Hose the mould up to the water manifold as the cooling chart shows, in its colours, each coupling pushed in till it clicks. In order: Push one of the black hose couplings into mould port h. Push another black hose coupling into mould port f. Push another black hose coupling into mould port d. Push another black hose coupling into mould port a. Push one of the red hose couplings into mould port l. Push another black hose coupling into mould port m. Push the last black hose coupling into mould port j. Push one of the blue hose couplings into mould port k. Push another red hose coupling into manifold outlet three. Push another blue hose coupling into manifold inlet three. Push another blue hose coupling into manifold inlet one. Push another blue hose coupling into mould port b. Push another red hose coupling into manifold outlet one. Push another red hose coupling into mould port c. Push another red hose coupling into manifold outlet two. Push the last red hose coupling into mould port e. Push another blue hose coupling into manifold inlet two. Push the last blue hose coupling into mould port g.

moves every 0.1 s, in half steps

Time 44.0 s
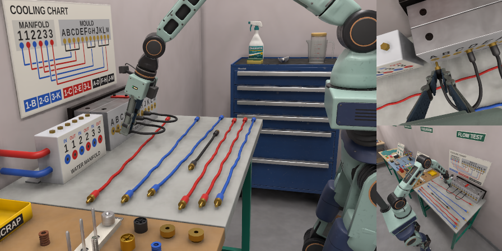C516 R448579533462592511528500596016e540458517

hold
R502500500
hold
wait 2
R496498501
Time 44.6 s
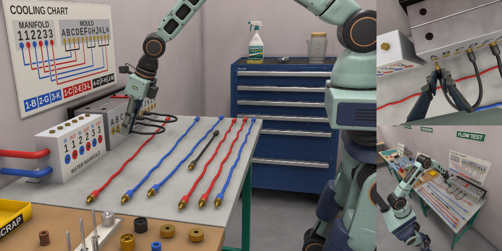C516 R448579532462592511528500596016e540458517

R493498503
R491500502
R487500503
R485498503
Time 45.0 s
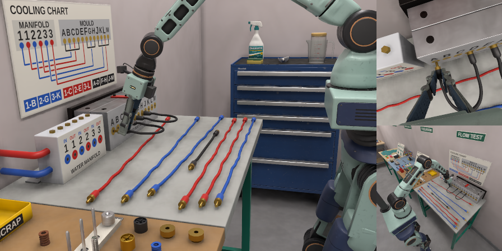C516 R446579533462592511528500596016e540459518

R489500504
R493500503502500502500
R495500503
hold
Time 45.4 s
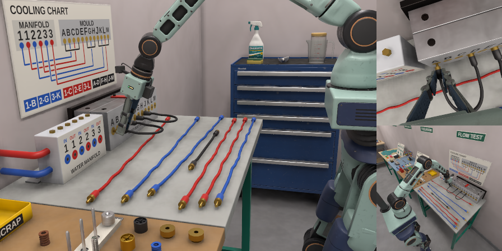C516 R445579533462592511528500596016e539460518

hold
R487498505
R478496508
R472494509502500502500
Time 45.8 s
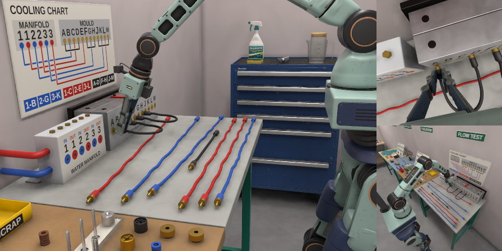C516 R443579533463592511528500596016e538462518

R474494509
R474494509
R476494507
R485496505
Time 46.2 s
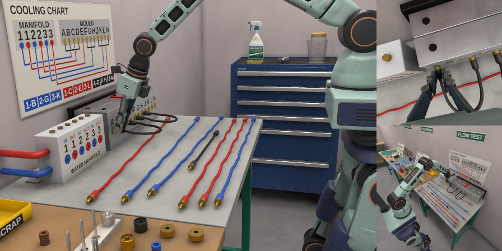C516 R442579534463592511528500596016e537463518

R498498502
R504498501
R506498499500500500500
R506498499
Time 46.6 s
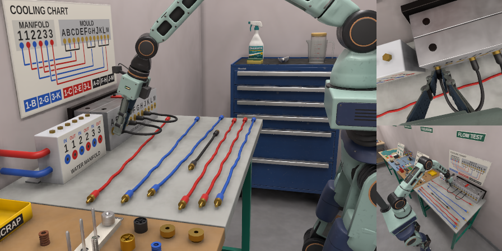C516 R442579534462592511528500596016e538462518

hold
hold
R508500500500500500510
R508500500500500500507
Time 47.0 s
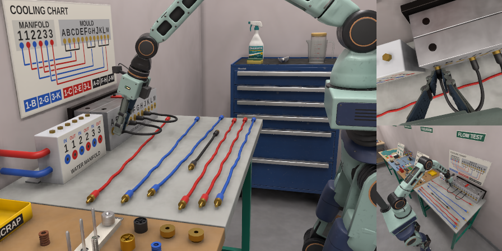C516 R443579534462592511528500596020e538462518

hold
R500498498
R500492498
R502478498500504500500
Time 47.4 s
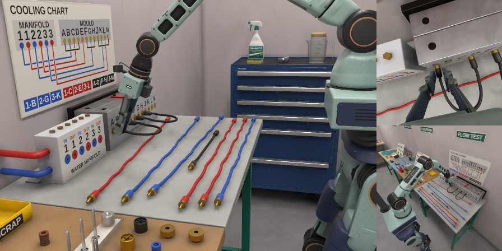C516 R443578534462592511529500596023e539461518

R509464506500510500500
R515450517500518498500
R523454546500528498500
R531474576498540498500
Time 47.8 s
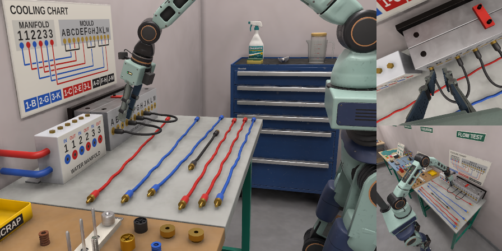C516 R448569541465592518545500589023e542455515

R535494601498548498500
R535500609500550498500
R536500612500552498500
R536500612498554498500
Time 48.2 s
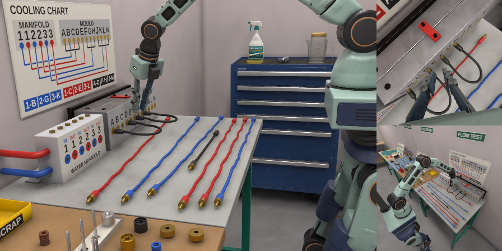C516 R456568565475593528576500565023e542456517

R536500612498552498500
R538502612500552498500
R538500612500552500500
R538502612500552500500
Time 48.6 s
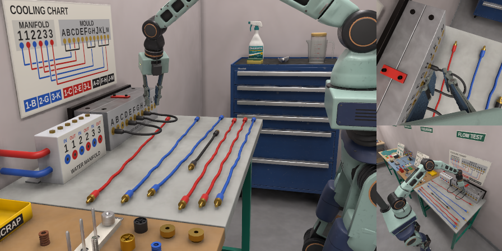C516 R464568590489593534595500530023e539463524

R537510608500550500500
R536520605500550500500
R532528594500544500500
R525532577500534500500
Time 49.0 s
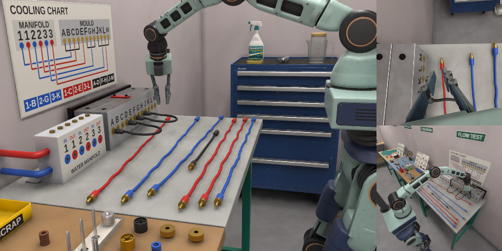C516 R471573611502594534600500495023e536477535

R519528559500528500500
R512522541500520500500
R507514524502510500500
R504504509502504500500
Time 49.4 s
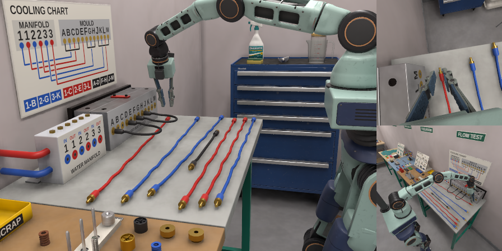C516 R474577619506594534598500483023e535488543

hold
hold
hold
hold
R499512496
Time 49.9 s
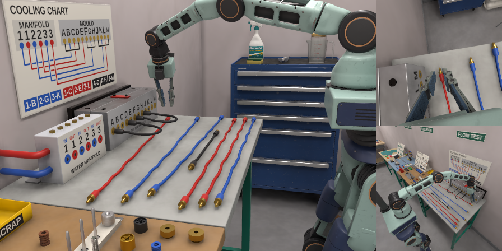C516 R474577619506594534598500482023e535488543

R498524491500502500500
R497538487
R495546485500504500500
R498548487
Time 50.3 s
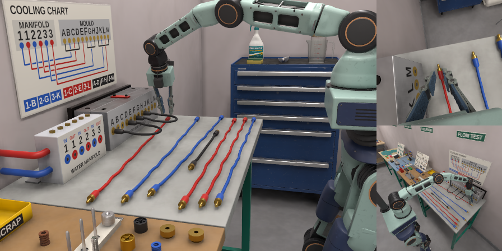C516 R473585616507594534598500480023e534492542

R499542494
R500532498
R498524498500500502500
R498512500
